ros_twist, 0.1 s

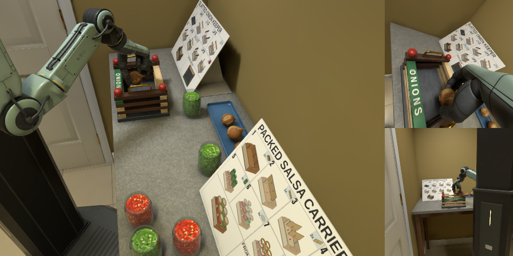R 136 420 148, 7 -10 -99, 24 97 -8, 43, tips 19 25 148, 30 87 150, 8 87 149, -14 52 67. Base. Camera 674 -303 711, -28 68 -68, 91 40 2

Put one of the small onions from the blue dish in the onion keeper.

twist: {linear: {x: 0.000, y: -0.003, z: -0.146}, angular: {x: -0.01, y: -0.09, z: -0.09}}
gripper: {position: 0.029}
thumb: {thumb_x: 0.000, thumb_y: 0.000, thumb_z: 0.000}
index: {index_x: 0.000, index_y: 0.000, index_z: 0.000}
middle: {middle_x: 0.000, middle_y: 0.000, middle_z: 0.000}
ring: {ring_x: 0.000, ring_y: 0.000, ring_z: 0.000}
cmd_vel: {linear: {x: 0.000, y: 0.000}, angular: {z: 0.00}}
